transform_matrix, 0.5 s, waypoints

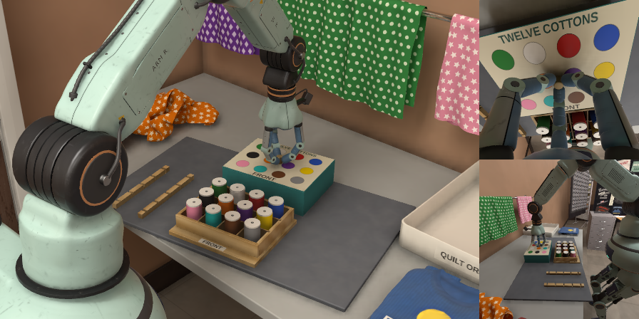R 550 86 869, 1 0 -100, -51 -86 -1, 9, tips 0 -14 145, 11 6 144, -10 6 144. Base. Camera -447 -712 1603, 64 59 -50, 68 -74 0
matrix: 0.861 -0.509 0.008 0.550 -0.509 -0.861 0.004 0.086 0.005 -0.008 -1.000 0.869; gripper: 0.009; thumb: 0.000 -0.014 0.145; index: 0.011 0.006 0.144; middle: -0.010 0.006 0.144
base: 0.000 0.000 0.000

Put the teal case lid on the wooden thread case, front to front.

matrix: 0.861 -0.509 0.008 0.550 -0.509 -0.861 0.004 0.086 0.005 -0.008 -1.000 0.882; gripper: 0.000; thumb: 0.000 0.002 0.136; index: -0.010 -0.006 0.130; middle: 0.010 -0.005 0.130
